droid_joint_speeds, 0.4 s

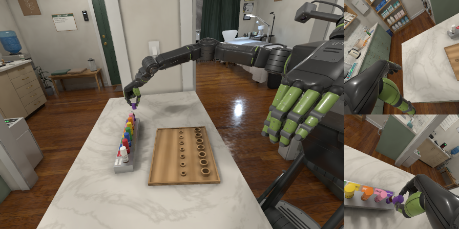R joints 105 58 -117 62 -106 54 -129, 607 -557 138, 3 -2 -100, 78 -63 4, 7, tips 16 31 124, 15 63 125, 7 45 63, -10 42 56, -22 41 51. L joints 114 41 -77 113 82 -98 70, 448 128 335, 0 0 -100, -100 0 0, 96, tips 15 12 123, 21 -106 124, 4 -106 125, -13 -107 122, -28 -104 102. Torso joints 449. Base. Camera 746 290 511, -33 -81 -48, -91 41 -6

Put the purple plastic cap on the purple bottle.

[-0.11, -0.12, 0.05, -0.31, 0.15, -0.08, -0.21, 1.00, 0.000, 0.000, 0.000, 0.000, 0.000, 0.000, 0.000, 0.000, 0.000, 0.000, 0.000, 0.000, 0.000, 0.000, 0.000, 0.00, 0.00, 0.00, 0.01, 0.00, 0.00, 0.00, 0.00, 0.000, 0.000, 0.000, 0.000, 0.000, 0.000, 0.000, 0.000, 0.000, 0.000, 0.000, 0.000, 0.000, 0.000, 0.000, 0.000, 0.000, 0.000, 0.000]
